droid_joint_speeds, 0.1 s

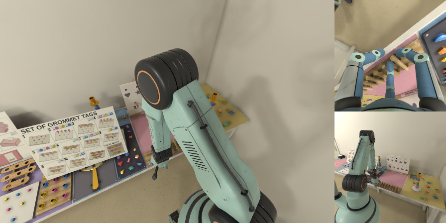R joints -19 36 142 21 -16 -23, 322 98 824, 22 0 -97, 91 36 21, 29, tips 0 -22 147, 19 11 147, -19 11 147. Torso joints 310. Base. Head -25 47. Camera 42 176 1562, 62 -29 -73, -42 -91 0

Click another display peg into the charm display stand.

[0.00, 0.00, 0.00, 0.00, 0.00, 0.00, 0.86, 0.000, 0.000, 0.000, 0.010, 0.000, 0.000, -0.010, 0.010, 0.000, 0.000, 0.000, 0.000, 0.00, 0.00, 0.00]
